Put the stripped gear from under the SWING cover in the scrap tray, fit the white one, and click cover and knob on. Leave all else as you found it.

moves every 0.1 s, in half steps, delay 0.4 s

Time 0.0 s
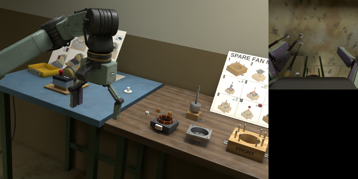C519 R477585449500600500588500452120e434548525

hold
B505500500
B518500500
B534500500
B547500500
B552500499
B551500499
B542500499
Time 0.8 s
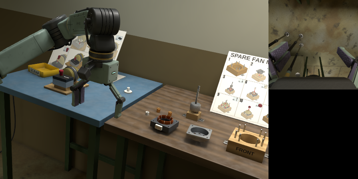C519 R480585455500600500588500452120e437548531

B527500500
hold
hold
hold
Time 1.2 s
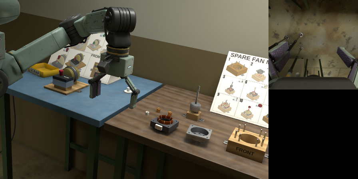C519 R489586472500600500588500452120e445548545

hold
hold
hold
hold
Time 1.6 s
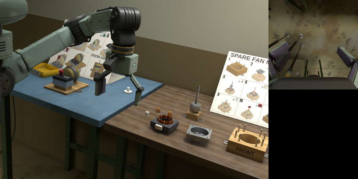C519 R491585475500600500588500452120e448548551

R491502516500500500497
R481504536500500500491
R466504565
R455506582500500500487
R449508595
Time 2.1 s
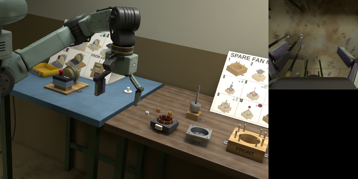C519 R491585475500600500588500452120e447548552

R446508597499500502490
R448508597e414524564
R445508601501500502490e391500557
R445508601e385498549
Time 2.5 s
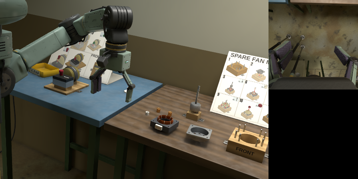C519 R483587490501600500588499452105e435552566

R446506597502500501490e380496539
R448508599e380504533
R448508599499500502490e379498520
R448508597e385506514
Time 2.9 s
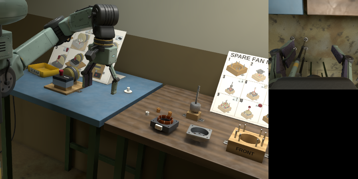C519 R472588510501600500588499452092e414555578

R448508599501500502489e382500503
R446508597e390504497
R446510599502500501490e391498487
R448508597e403504484
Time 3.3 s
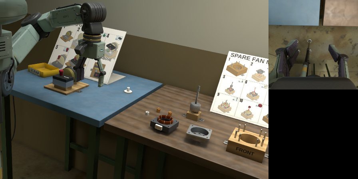C519 R461590531500600499588499452079e388556583

R448508597502500501490e409496475
R448508597e421504477
R448510597502500501495e430506477
R448510599e438510477
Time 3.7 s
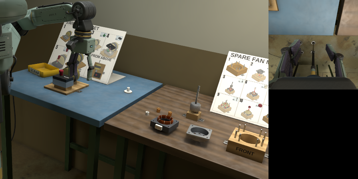C519 R450592552500600499588499452065e366557581

R448510597e444492471
R448510597e453496476
R449510595e465510485
R452512590e472510488
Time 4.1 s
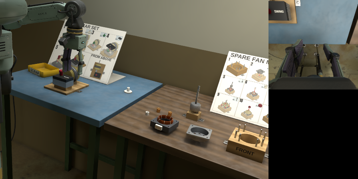C519 R438594572500600499588499452057e350558576

R458514577e478492483
R470510558e486484485
R483508535e493494494
R493506517
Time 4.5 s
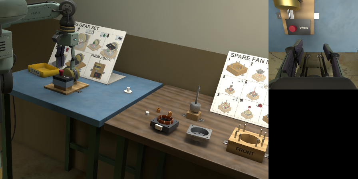C519 R427596592500600499588499452056e342559572

R498502506
hold
hold
hold
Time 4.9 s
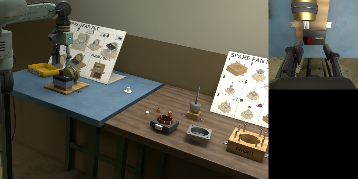C519 R422598602500600500588500452056e340558570

R501516504500502500489
R500532508500502500479
R500540508500502500500
R499538504500502500479
R500528500
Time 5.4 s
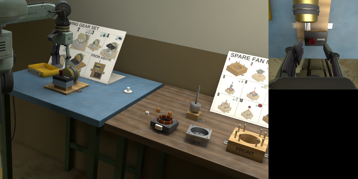C519 R421599603500600500587500451056e340559571

R500518500
R500508500
hold
hold
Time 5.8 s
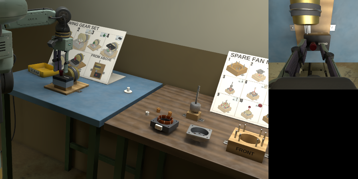C519 R421607604500600500587500450032e339563572

R500500500500500500469
hold
hold
hold
hold
